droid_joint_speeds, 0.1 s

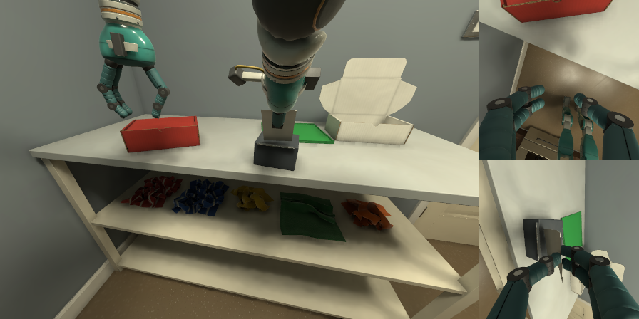R joints 128 31 -127 112 -130 66 -41, 554 -86 990, 80 -18 -58, 56 -14 82, 0, tips 0 -4 143, 12 7 146, -12 8 146. L joints 120 47 -123 74 -57 69 -46, 564 221 993, 2 11 -99, 15 -98 -10, 45, tips 0 32 145, 12 -30 146, -12 -30 146. Torso joints 481. Base. Head 0 28. Camera 199 0 1064, 88 0 -47, 0 -100 0

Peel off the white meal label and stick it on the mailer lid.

[0.30, 0.09, 0.01, 0.15, 0.26, -0.06, -0.10, 1.00, 0.000, 0.011, -0.009, 0.000, -0.010, -0.010, 0.000, -0.011, -0.009, -0.04, -0.02, 0.00, -0.02, 0.01, -0.01, -0.01, 0.65, 0.000, 0.000, 0.000, 0.000, 0.000, 0.000, 0.000, 0.000, 0.000, 0.006, 0.000, 0.000, 0.00, 0.00, 0.00]
